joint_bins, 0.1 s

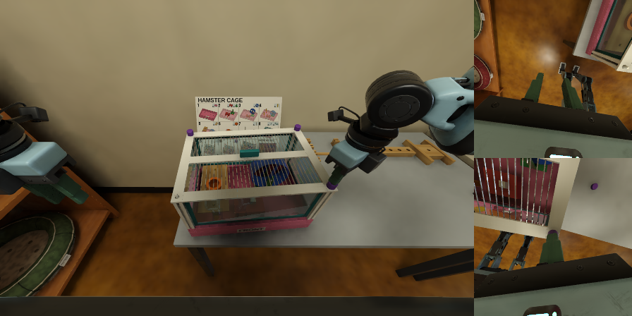R joints 138 55 -108 120 103 -85 33, 419 -248 1037, 1 0 -100, 50 -87 1, 0. L joints 130 76 -86 131 108 -103 57, 340 333 1083, 0 0 -100, 0 -100 0, 38. Torso joints 441. Base. Head 0 45. Camera 174 1 1356, 71 0 -71, 0 -100 0

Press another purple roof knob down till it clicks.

127 128 128 128 127 129 128 0 128 128 128 128 128 128 128 87 128 128 128 128 128 128
